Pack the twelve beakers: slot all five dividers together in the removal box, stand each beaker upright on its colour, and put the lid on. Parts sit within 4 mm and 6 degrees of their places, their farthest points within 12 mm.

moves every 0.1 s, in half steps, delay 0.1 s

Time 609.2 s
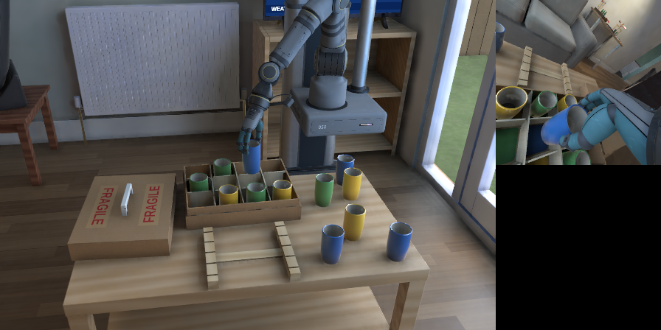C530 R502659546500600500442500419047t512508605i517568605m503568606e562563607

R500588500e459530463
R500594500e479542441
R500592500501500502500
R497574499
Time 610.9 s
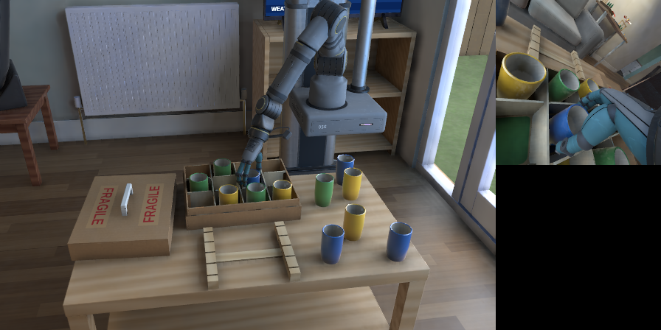C530 R501685545499600501441500419065t513500605i517578605m503578606e558576591

R506442495500498500500
R514422488500496500500
R531414477500492500500
R555428459500488500500
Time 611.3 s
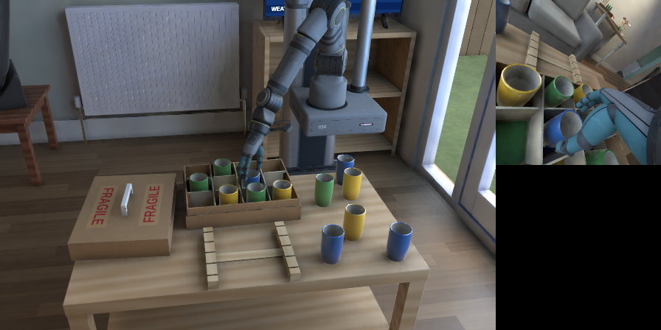C530 R502677545500600501442500418065t513500604i517578605m503578606e557571597

R582450441500486500500
R602474426500486500500
R609488423500488500500
R611496422500488500500
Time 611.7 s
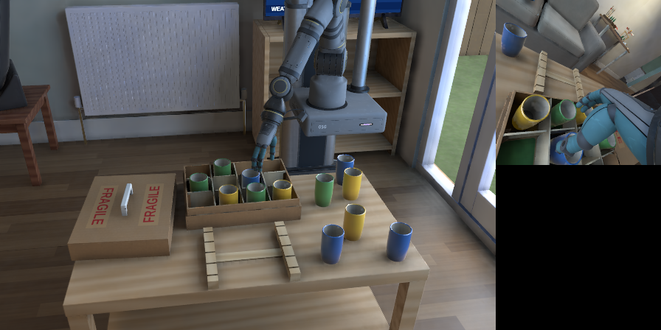C530 R514667536499600501448500415065t513500604i517578605m503578606e562566603

R612500421499490498500
R611500419499490498500
R611500419499490498500
R612500421500488500500
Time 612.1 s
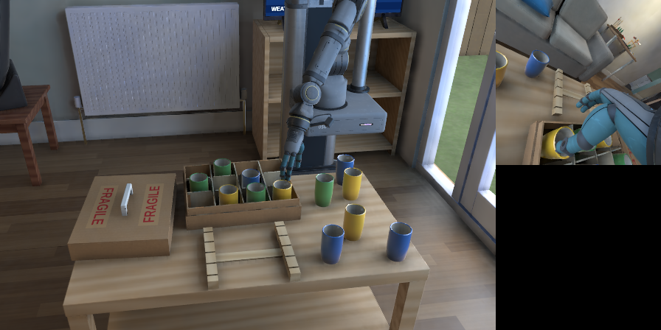C530 R532667523500600501454500411065t513500604i517578605m503578606e575569597

R612500421500488500500
R611498422500488500500
R611500422500490500500
R611500422499490498500
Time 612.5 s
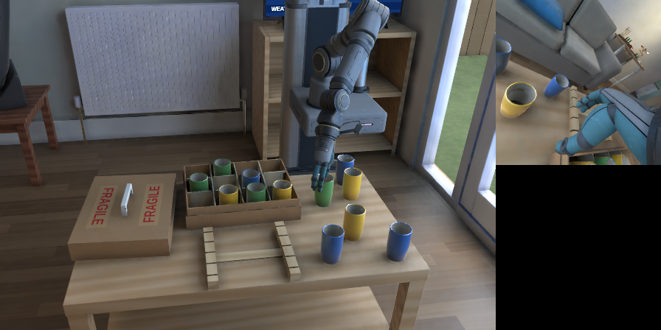C530 R549667512500600501459501409065t513500604i517578605m503578606e590577593

R611500422499488498500e562568480
R610500420497488499500e550570479
R610500420498488501500
R610500420498488501500
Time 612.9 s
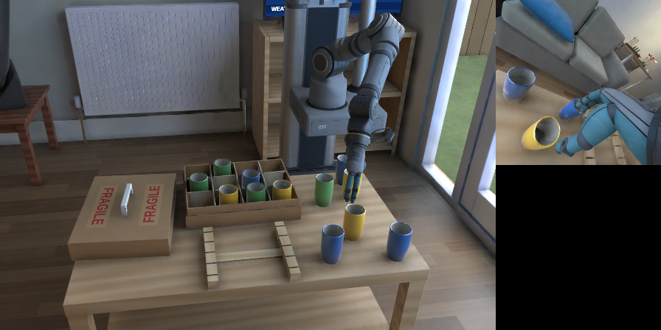C530 R570667497500600501466501406065t513500604i517578605m503578606e601588589

R607508423500488500500
R604524427499488498500
R589544437499488498500
R557556458
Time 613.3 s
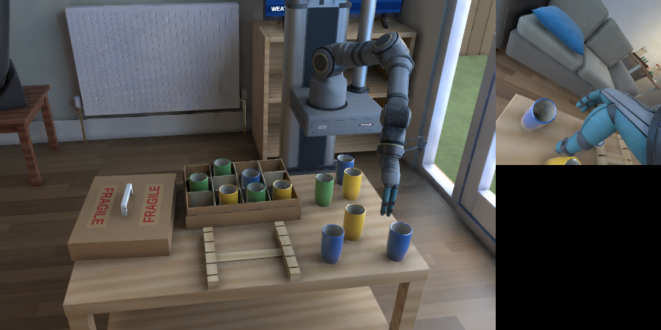C530 R588668484499600501472501404065t513500604i517578605m503578606e604601585

R528554479499494498500
R508536494
hold
hold
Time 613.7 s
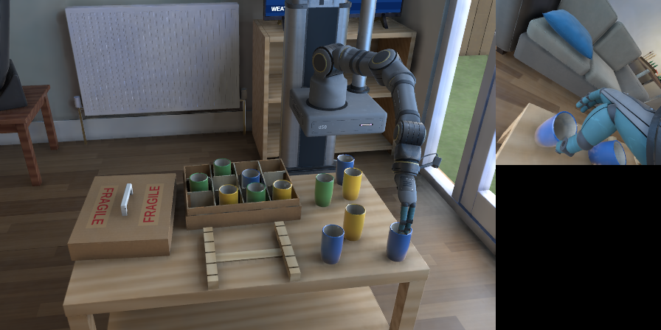C530 R596677479500600501476501403065t513500604i517578605m504578606e602611581

hold
hold
R498518501
R498538501t500503500i500497500m500498500
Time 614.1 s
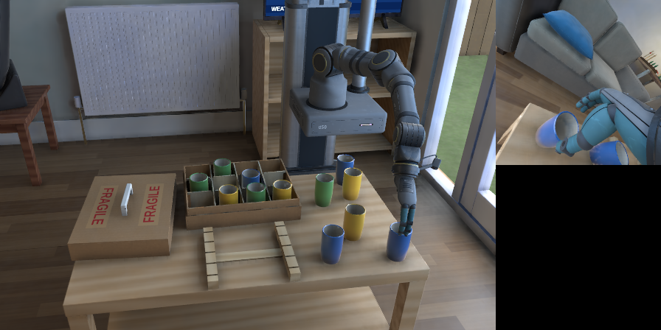C530 R596677479500600500476500403065t513500604i517578605m504578606e602611581

R499548503t500505500i500495500m500495500
R498542501t500505500
R498526501t500505500i500495500m500495500
Rt500505500i500495500m500495500
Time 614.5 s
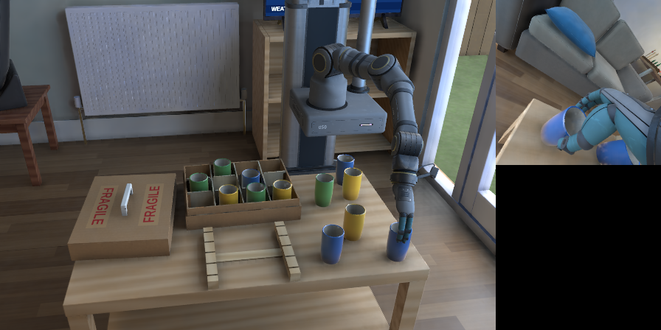C530 R596684479500600501476500403057t513504604i517574605m504574606e602614580

R498502501t500505500i500495500m500495500
R498500501t500505500i500495500m500495500
Rt500502500i500499500m500499500
Rt500509500i500495500m500498499
Rt500515499i500492499m500496499
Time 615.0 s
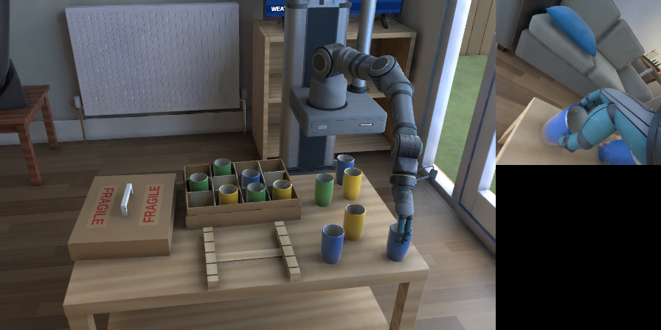C530 R596685479500600500476500403049t513508605i517569605m503570605e602615580

Rt501517498i500490499m500495499
Rt501517498i500489499m500493499
Ri500488499
hold
Rt501517498
R500494500
R500484500
R500462500
R500436500
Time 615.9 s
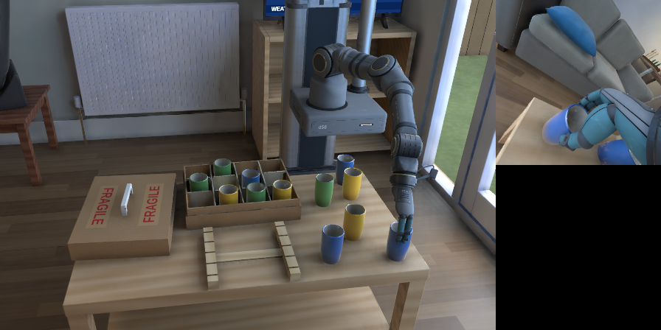C530 R596684479500600501476501403047t513509605i518568605m503569605e602614580

R490412503500504500500
R475392508500506500500e508444516
R446392516500510500500
R417406526500510500500
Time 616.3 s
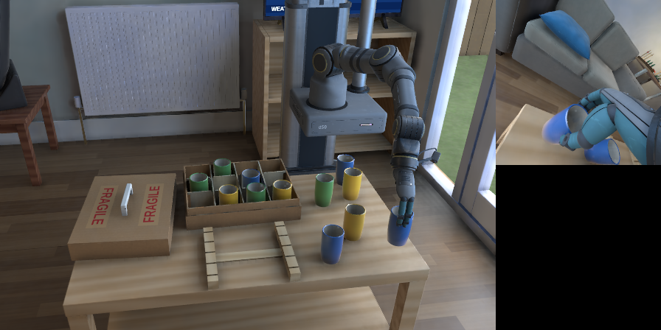C530 R594670480500600500474500403047t513509605i518568605m503569605e603607582

R392430535500512500500
R377452540500512500500
R371470543500514500500
R370484544500512500500
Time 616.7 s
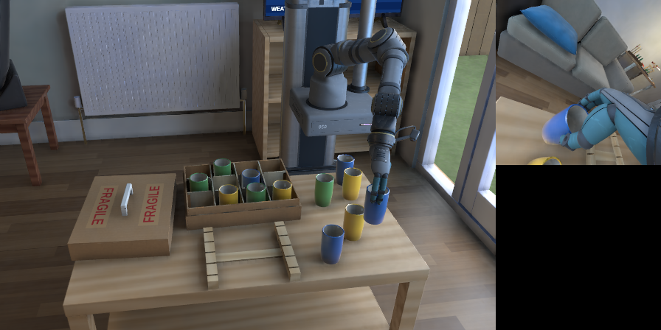C530 R576659485500600500468500405047t513509605i518568605m503569605e601596585

R367490543501512502500
R367494543501510502500e454468498
R367496543500510500500e451474496
R367500543500510500500e445476497
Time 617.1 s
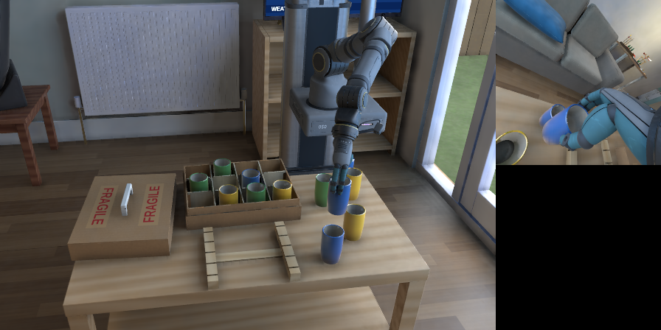C530 R554657492500600500462500408047t513509605i518568605m503569605e594588586

R367500543500510500500e439478495
R367498543501510502500
R367498543500510500500
R368498544500510500500
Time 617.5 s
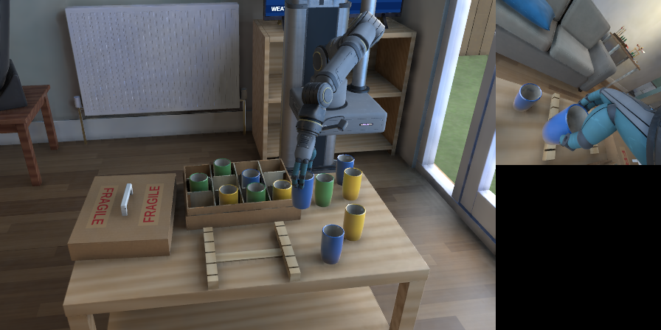C530 R534657498500600500457500410047t513509605i518568605m503569605e584584585

R368498544500510500500
R368498544500510500500
R369498542500510500500e431512492
R367498543500510500500e429520493
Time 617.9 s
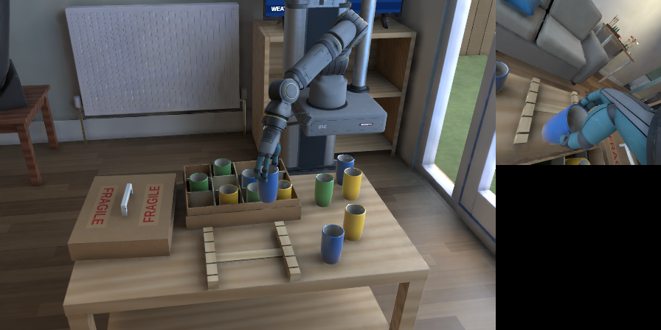C530 R509657506500600500451500413047t513509605i518568605m503569605e572583584

R369500542500510500500t502517497i499489498
R367498543498510501500
R369500542498512501500
R369502542499512503500
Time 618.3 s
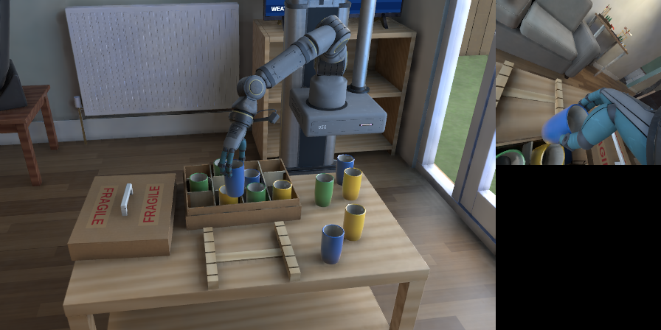C530 R487657513500600500446500416047t514509604i517568605m503569605e559586583

R383506539501512502500
R406510532
R437508521
R468506512
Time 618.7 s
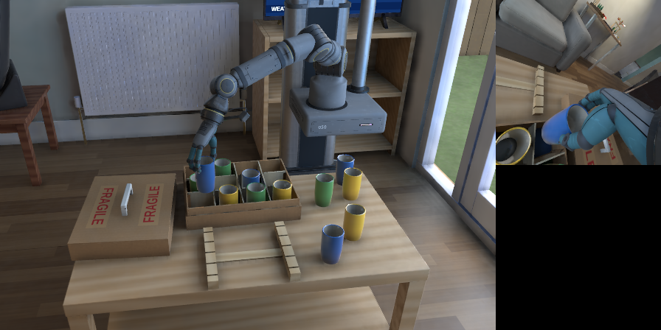C530 R468658519500600500441500419047t514509604i517568605m503569605e546593583

hold
R498500501
hold
hold
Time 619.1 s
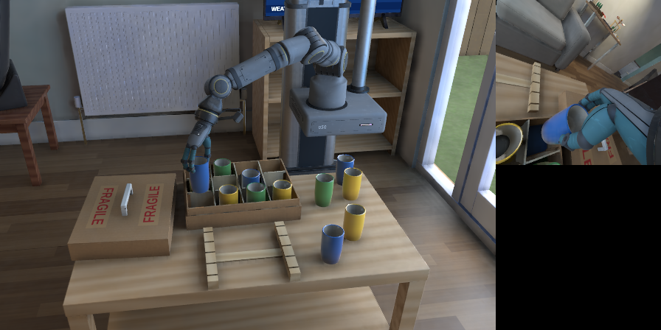C530 R465659520500600500441500419047t514509604i517568605m503569605e543595584

R500518500
R500542500
R500576500
R502596499501500502500e493542486
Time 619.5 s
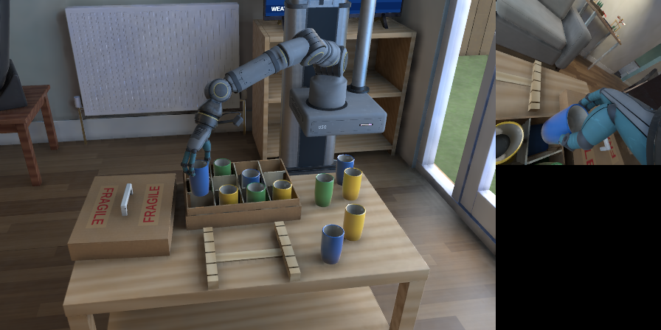C530 R465663520500600500441500419047t514509604i517568605m503569605e543596583

R502604499t500517498m501494499
R502594499
R500572500
R499548503t500513499i499492499m500496499
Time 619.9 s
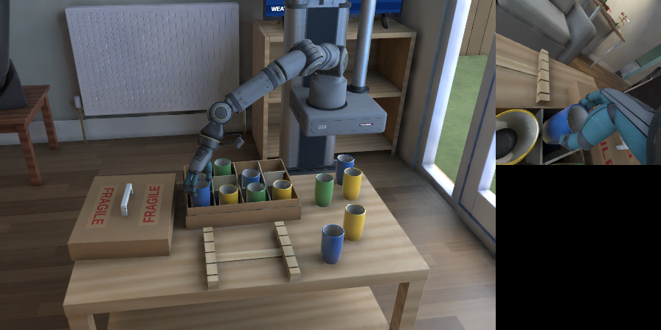C530 R465680520499600501441500419047t514509604i517568605m504569605e541603581

R500526500t500505500i500497500m500498500
Rt501500500i500501500m500501500
R502504499502500499500t500499500i500502500m500502500
Rt500499500i500502500m500502500
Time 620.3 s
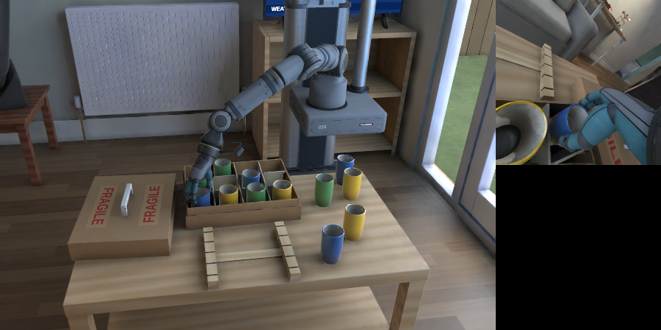C530 R465684520499600501441500419050t514507604i517569605m504570605e539606581

Rt500498500i500502500m500503500
R500500500t500495500i500505500m500505500
Rt500493500i500508500m500507500
Ri500506500
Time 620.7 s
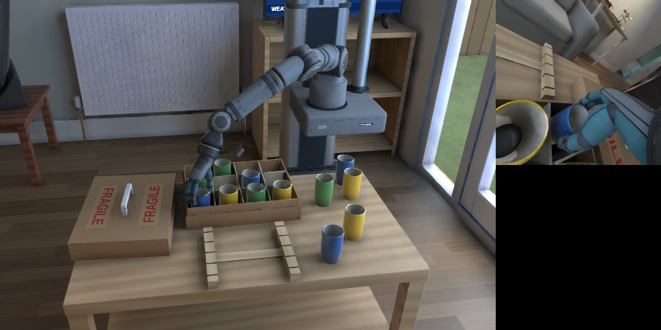C530 R465685520499600501441501419057t513504604i517573605m503574605e539607581

Rt499497500
R500496500
R500478500
R503454496
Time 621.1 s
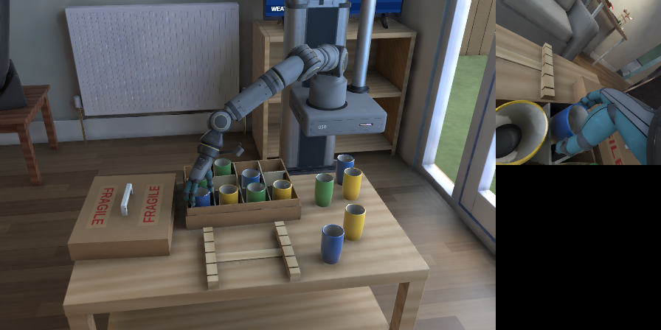C530 R465685520499600501441501419065t513500604i517578605m503578605e539607581

R515424490500496500500
R534406483500494500500
R564416467500492500500
R594440455500490500500
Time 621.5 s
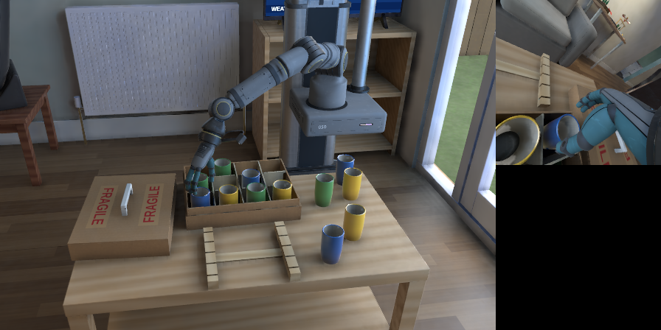C530 R467675519499600501442500418066t513500604i517578605m503578605e542601581

R614470442500488500500e576466486
R623486438499490498500
R627496436499490498500
R627498436499492498500
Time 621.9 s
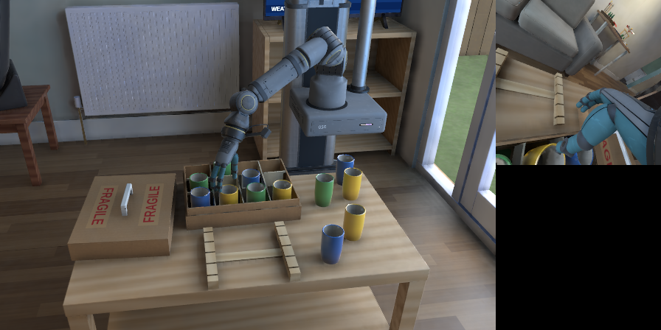C530 R487667509499600501448500415066t513500604i517578605m503578605e554594580

R627500436500490500500
R625500437500490500500
R625500437500490500500
R625500437500492500500
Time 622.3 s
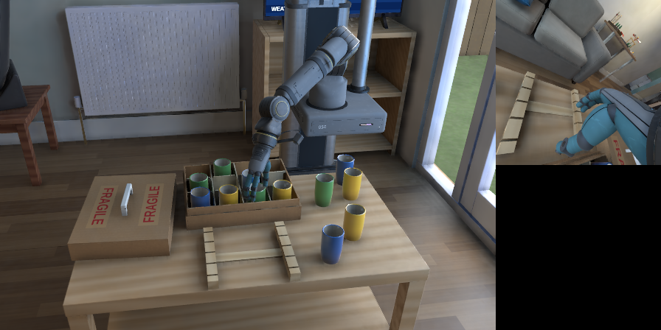C530 R508667498499600500453500412066t513500604i517578605m503578605e566593578

R625500437500492500500e564526490
R625500437499492498500e563532491
R625500437499490498500
R625504437499490498500
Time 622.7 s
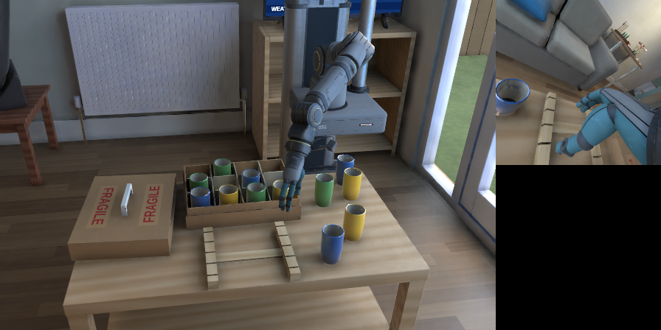C530 R529667488499600500457500410066t513500604i517578605m503578605e576596577

R620518439500490500500
R609536445500490500500
R577552461500492500500
R543556478499494498500
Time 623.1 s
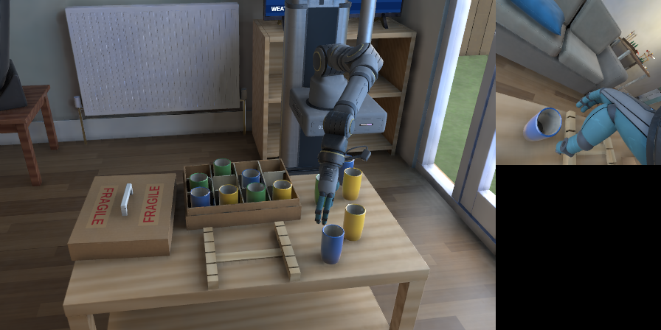C530 R549670478499600501462500407066t513500604i517578605m503578605e583604575

R514542493
hold
hold
hold
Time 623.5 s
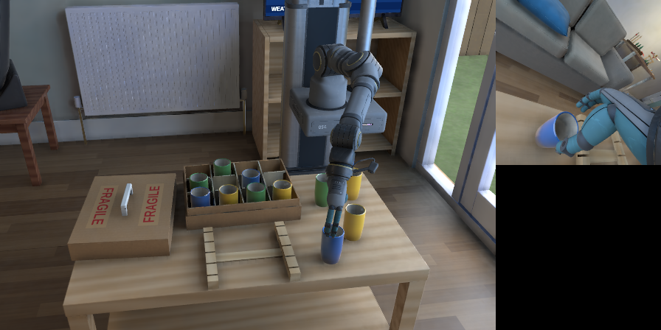C530 R553677476500600500464500407066t513500604i517578605m503578605e583609574

hold
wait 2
R498520501
R499538503t500503500i500496500m500497500
R499548503t500505500i500494500m500495500
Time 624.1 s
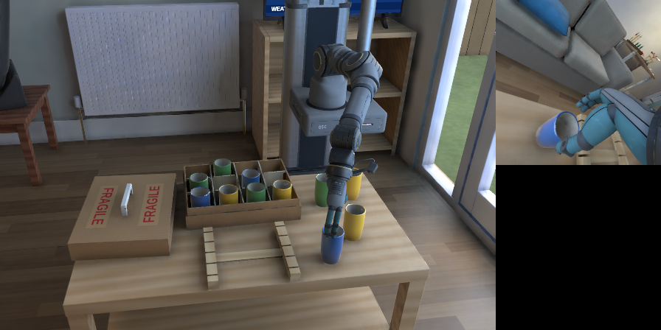C530 R553679477500600500464500407065t513500604i517578605m503578605e583610574

R498542501t500505500i500494500
R498528501t500505500i500494500m500495500
Rt500505500i500494500m500495500
Rt500505500i500495500m500495500
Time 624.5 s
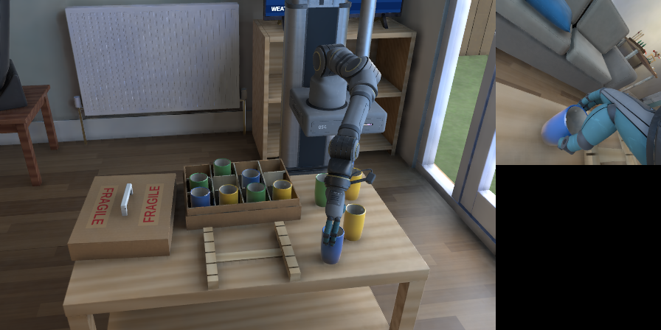C530 R553685477500600500464500407053t513506604i517570605m503572605e582613573

Rt500501500i500498500m500495500
Ri501500500m500495500
Rt500504500i500498500m500499500
Rt500511500i500494500m500498500
Rt501518499i500490499m500497499
Rt501518498i500489499m500495499
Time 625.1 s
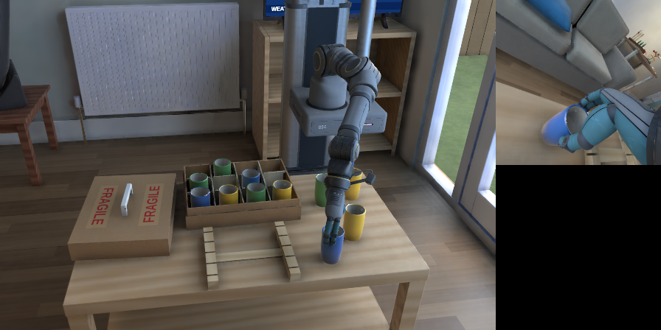C530 R553685477500600500464500407048t513507605i518568605m503569606e582613573

Rt501518498i500488499m500494499
hold
Rm500493499
R500494500
R500484500
R500464500
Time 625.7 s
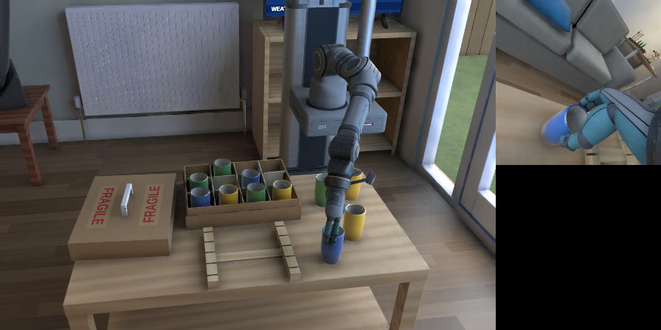C530 R553685477500600500464500407047t513509605i518568606m503568606e582613573

R500442500
R494416505500502500500
R485398514500506500500e517444516
R464392531500508500500
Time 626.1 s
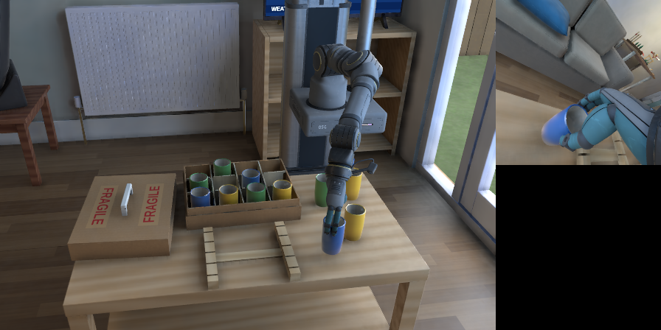C530 R552675477500600500463500407047t513509605i518568606m503568606e583609574

R444404553500510500500
R424428572500510500500
R413450584500510500500
R407468590500510500500
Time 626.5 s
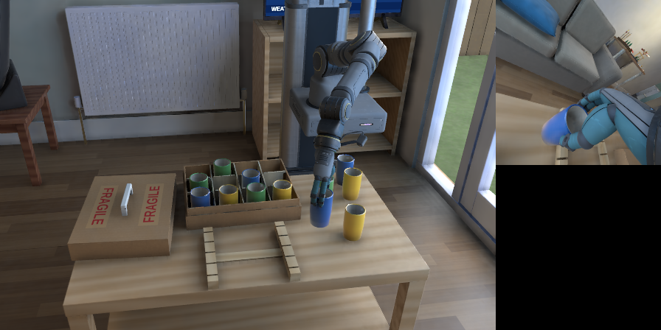C530 R543660486500600499458500409047t513509605i518568606m503568606e585596578

R405480591502512499500
R403488592503510501500e472448528
R403494592503510501500e466454526
R403498592501508502500e460458527
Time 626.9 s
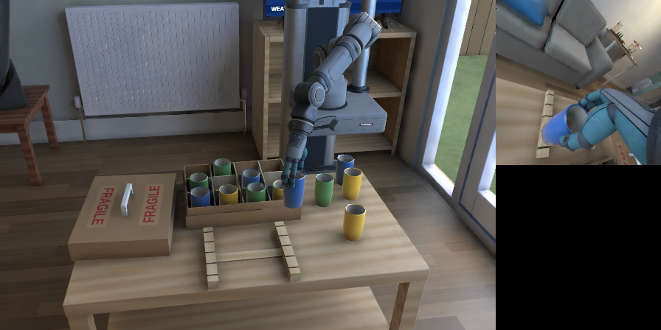C530 R527657501500600500453500412047t513509605i518568606m503568606e581584584

R403498592500510500500e454460528
R404498593500508500500e449464528
R401498593500510500500
R403500592500508500500
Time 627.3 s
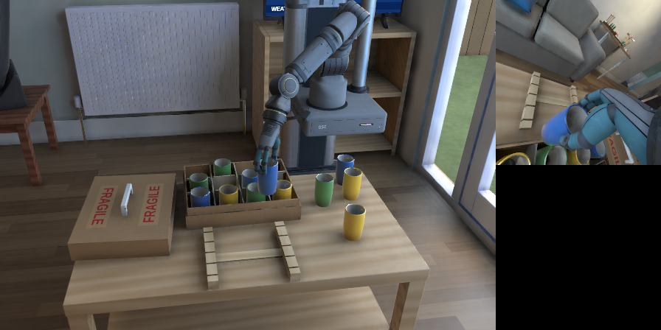C530 R510657516500600499449500414047t513509605i518568606m503568606e574577588

R403500592500510500500
R403500592500510500500
R403502592503510501500
R414504582503508501500
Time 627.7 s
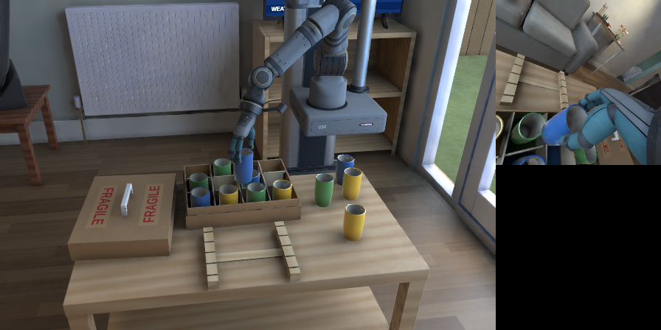C530 R494657531500600499444499417047t513509605i518568606m503568606e564573593

R432510566503506501500
R455510543500504500500
R478506522
hold
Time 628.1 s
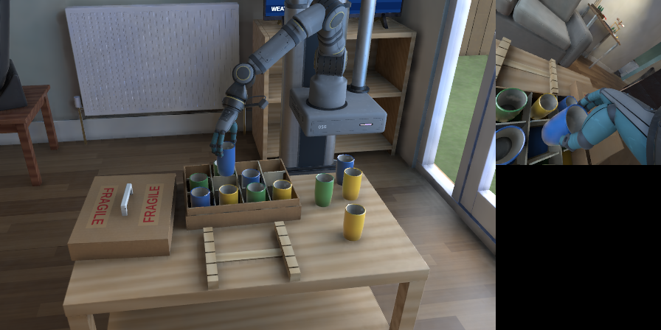C530 R482659542500600500441500419047t513509605i518568606m503568606e557573595

hold
hold
R500520500
R497542499e487516487
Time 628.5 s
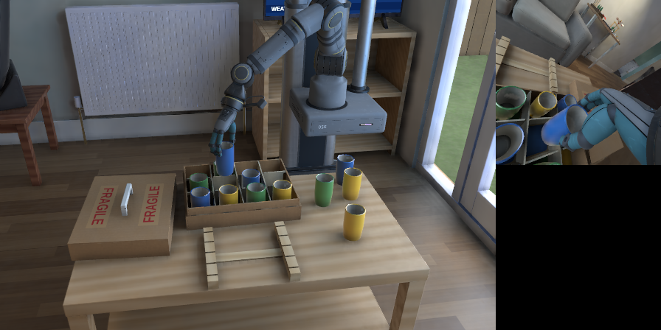C530 R482659542500600500441500419047t513509605i518568606m503568606e556573595

R497576499e473530478
R497596499499500498500e464540473
R500602500e461544475
R498594501e463544476
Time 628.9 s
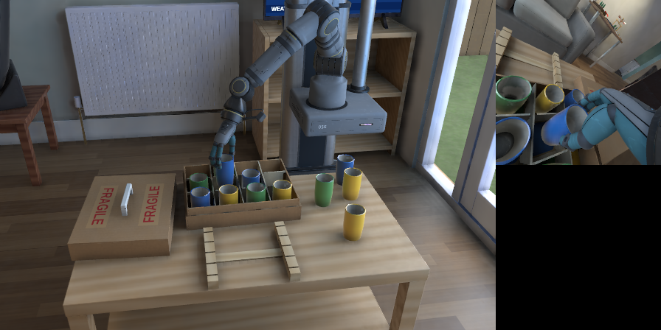C530 R482671542501600500441500419047t513509605i518568606m503568606e552577592

R500570500
R500550500t501513499i499491499m501496499
R500526500t500504500i499497500m500498500
R500514500t500499500i500501500m500501500
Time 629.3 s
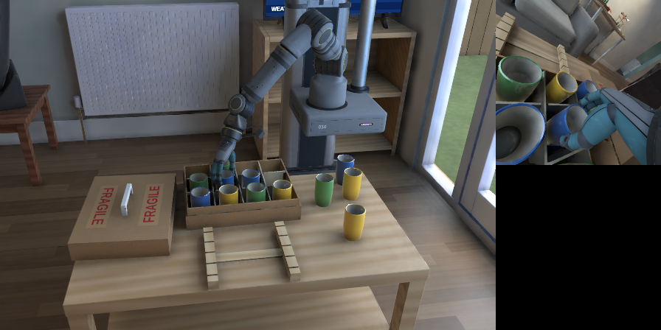C530 R482683542501600500441500419047t513508605i518568606m504568606e547583589

Rt500499500m500501500
Rt500499500i501502500m500502500
Rt500498500i500503500m500503500
Rt500495500i500507500m500506500
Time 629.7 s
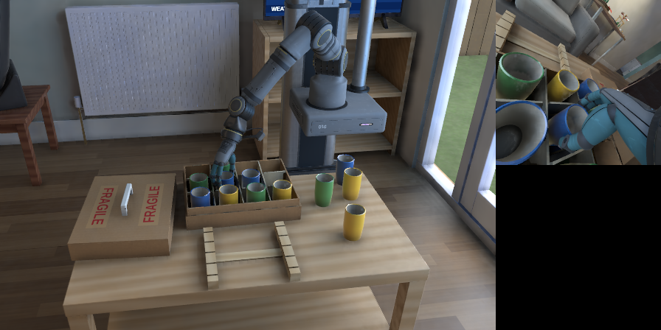C530 R482684542501600500441500419051t512506605i519570606m503570606e547584588

Rt500493500i500508500m500508500
Rt500495500i500506500
Rt500498500i499503500
R500490500
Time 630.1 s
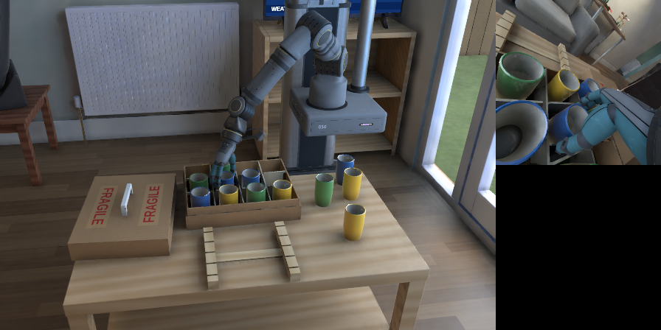C530 R482685542501600500441500419065t512500605i518578606m503578606e547584588

R500470500
R507444496
R523416488
R548406476
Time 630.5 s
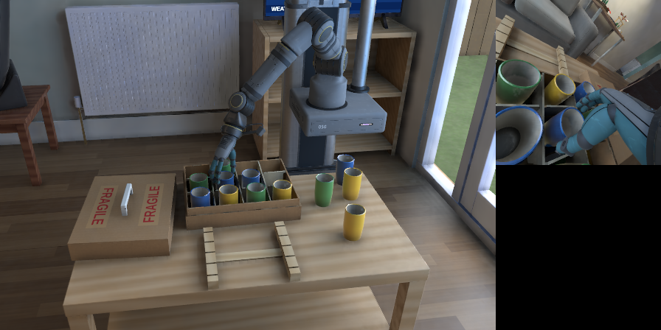C530 R482679542501600500441500419066t512500605i518578606m503578606e548582589

R581418461
R604444449
R620468441
R626484439
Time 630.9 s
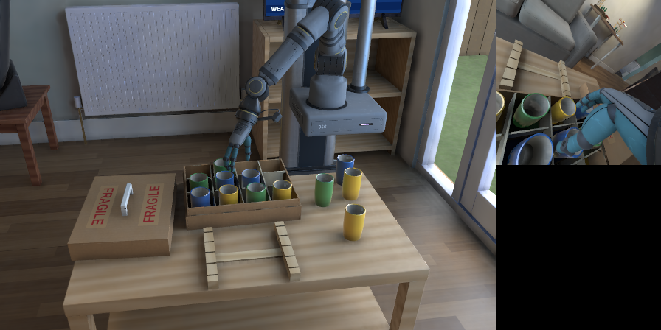C530 R495666536501600499441500419066t512500605i517578606m503578606e558573594

R628494438e589500493
R628498438
R629500437
R629500437
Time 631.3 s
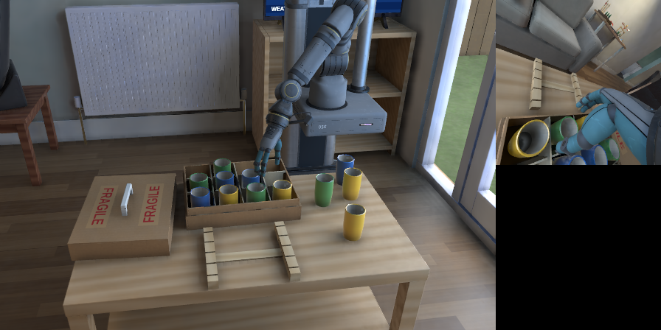C530 R517665526501600500441500419066t512500605i517578606m503578606e573572594

R629500437
R628500438
R628500438
R628500438500500500500e604568501
